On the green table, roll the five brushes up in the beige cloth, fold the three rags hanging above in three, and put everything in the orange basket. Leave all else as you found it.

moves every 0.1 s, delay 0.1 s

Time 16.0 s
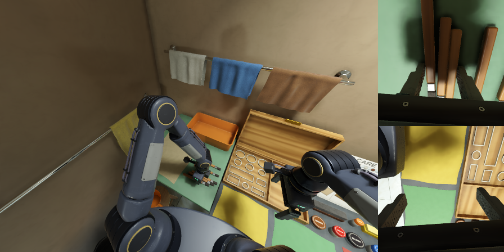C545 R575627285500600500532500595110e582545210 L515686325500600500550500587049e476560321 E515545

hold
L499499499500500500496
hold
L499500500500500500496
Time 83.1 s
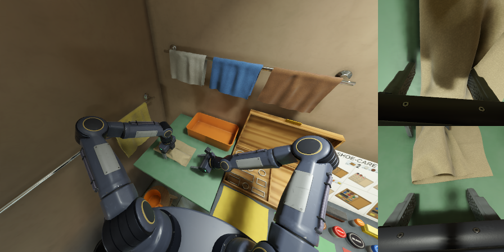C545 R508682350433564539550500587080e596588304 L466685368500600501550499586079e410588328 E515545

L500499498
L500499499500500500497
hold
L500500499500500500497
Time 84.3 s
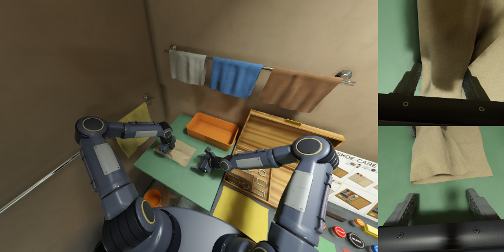C545 R508682350433564539550500587080e596588304 L466685367501600500550499586061e409588328 E515545

hold
L500499499501500500497
hold
L500499498500500500497
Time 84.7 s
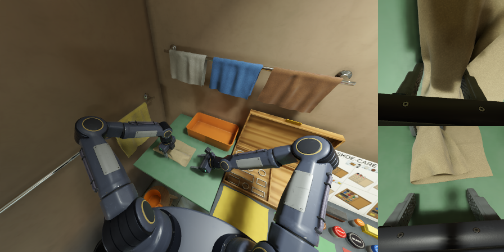C545 R508682350433564539550500587080e596588304 L466685367501600501550499586055e409588328 E515545

hold
L501499499500500500497
hold
L500499499500500500497
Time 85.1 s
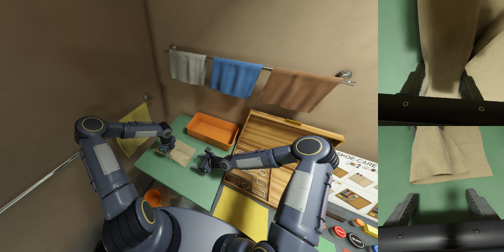C545 R508682350433564539550500587080e596588304 L466685367501600501550499587049e409588327 E515545

hold
L500500499500500500497
hold
L501499499500500500497
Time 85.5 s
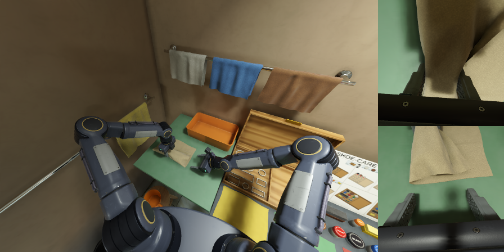C545 R508682350433564539550500587080e596588304 L466685367501600501550499587043e409588327 E515545

hold
L500499499500500500497
hold
hold
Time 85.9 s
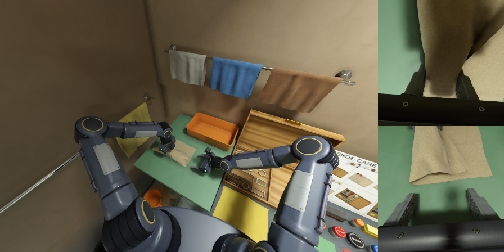C545 R508682350433564539550500587080e596588304 L466685367501600501550499586040e409588328 E515545

hold
hold
hold
hold
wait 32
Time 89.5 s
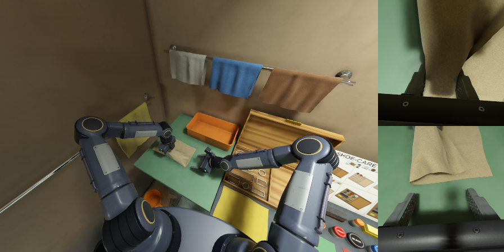C545 R508682350433564539550500587080e596588304 L466685367501600501550499587040e409588327 E515545

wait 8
L500500498500500500517
hold
hold
hold
R500499499500500500496
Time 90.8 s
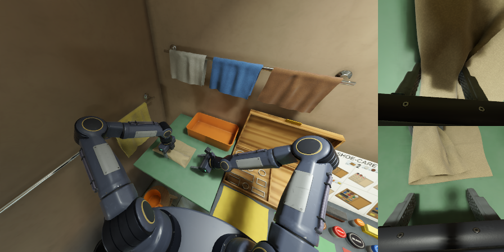C545 R508682350433564539550500587080e596588304 L466685367501600501550499587057e409588327 E515545

R501498500498500497500 L501495500
R502495501496500493496 L501489500
R504491504495500491500 L500481500
R505488506494500490496 L499474499
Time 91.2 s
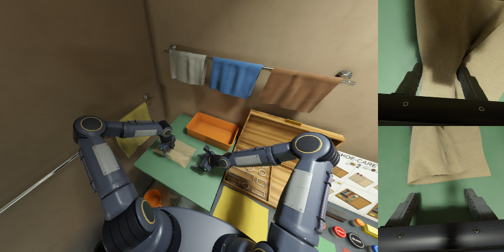C545 R508680350437569536550500587076e593584304 L466682367501600501550499587057e409587327 E515545

R506486508494500490500 L499472500
R505486509494500490496 L499477500500500500497e499491494
R504489510494500489500 L499484503e500497498
R502492512494500488496 L499491508e502501502
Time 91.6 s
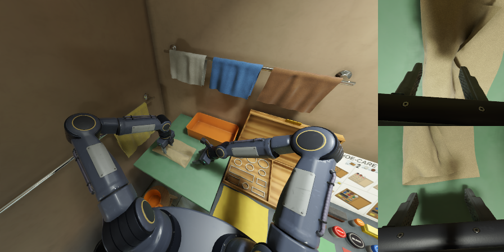C545 R510675355449581529550500587072e587575302 L465672368501600501550499587057e409581323 E515545

R499494515494500488500 L499495515e504505506
R495494517493500488496 L499496521500500500497e505509509
R492495518493501488500 L499496525e507510511
R491496519493500488496 L499497527501500500497e508511512
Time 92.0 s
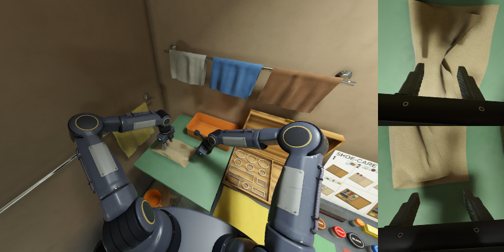C545 R509673361464591521550500587068e577572305 L465670375501600500550499586051e410582325 E515545

R491497518494500489500 L499498526e509511512
R491498516494500489496 L500498523500500501497e510511512
R492499514494500490496 L501499520
R492500512495500491500 L502501517501500500497
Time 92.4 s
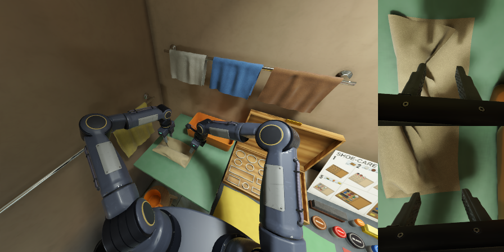C545 R505672369480597511550500587064e564576310 L464669386500600500550500586045e413587329 E515545

R493503511497500493496 L502504514
R493505511498500494496 L502506513500500500497
R494507510497500494500 L502509512
R493509510497500494496 L502512511500500500497
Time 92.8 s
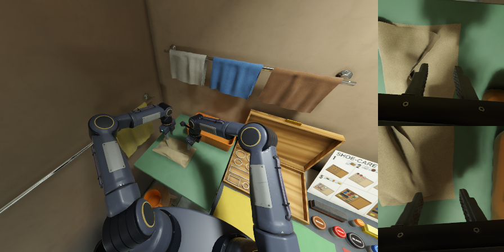C545 R502673374490599506550500587056e553582314 L465672393501600500550500587039e417590333 E515545

R492511509497500494500 L503514510
R493512508497500494496 L503514508501500500497
R496510505497500495500 L503511505
R498504501499500498496 L501505502501500500497
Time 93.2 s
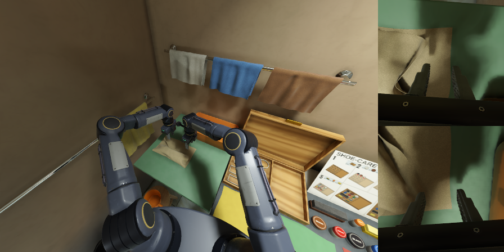C545 R499678378499600501550500587048e543591317 L466678397501600500550499587033e420595336 E515545

hold
R501499498501500500496 L501499498500500500497
R501499499
R501499499500500500496 L501499499
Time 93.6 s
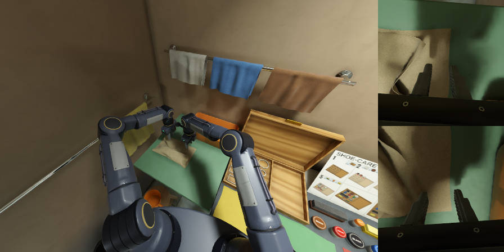C545 R498679379500600501550500587040e541593318 L466679398501600501550499587027e420596337 E515545

hold
R501499499500500501496
hold
R500499499500500500496
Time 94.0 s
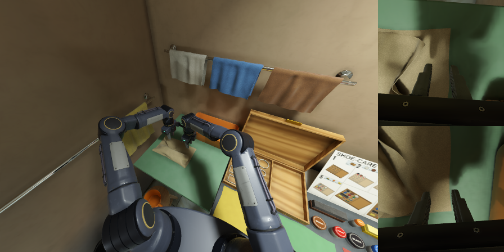C545 R498679379499600500550500587032e541593318 L466679397501600501550499587027e420596337 E515545

R500502498 L500501499
R500506498 L500505498
R501508498 L500508498
R501509498 L501509498
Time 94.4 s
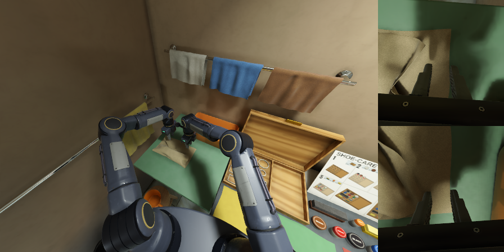C545 R498681379500600500550500587028e541594318 L466681397501600501550499587027e420597337 E515545

R500509498 L500509499
R500509498 L500509498e499509502
R500507498 L500507498
R501505498 L501505498
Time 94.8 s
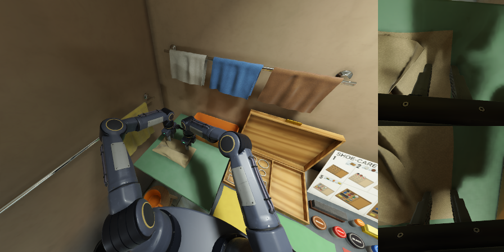C545 R498685378500600500550500587028e540596318 L466685397501600501550499587027e420599338 E515545

R501503499 L501502499
R501503499 L500502499
L500501499
R501502498500500500497 L500501499
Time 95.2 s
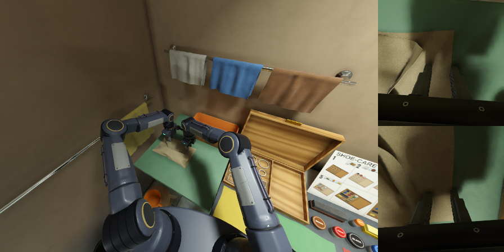C545 R498686379500600500550500587028e540597319 L466686397501600501550499587027e420601338 E515545

L500501499500500501496
R501502499500500500496
L500501499500500500496
R501502498500500500496
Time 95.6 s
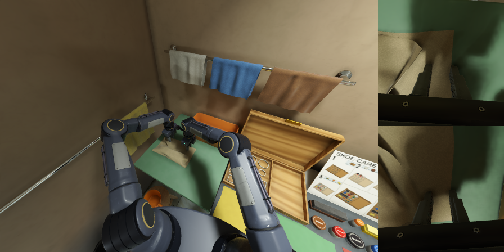C545 R498686379500600501550500587024e540597319 L466686397500600501550499587025e420601339 E515545

L500501499500500500496
R501502498500500500496
L500501499500500500496
R501502498500500500497
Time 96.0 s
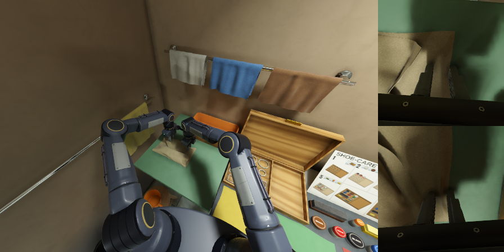C545 R498686379500600501550500587017e540597319 L466686397500600500550499587022e420601339 E515545

L500501499501500500496
hold
hold
R501502498500500500496 L500501499500500500496
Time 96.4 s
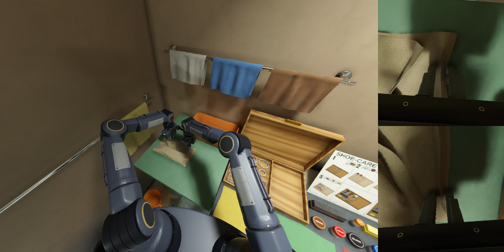C545 R498686379499600501550500587014e540597319 L466686397501600501550499587016e420601338 E515545

hold
R501502498499500500497 L501501499500500500497
hold
R501502498500500500497 L500501499500500500497
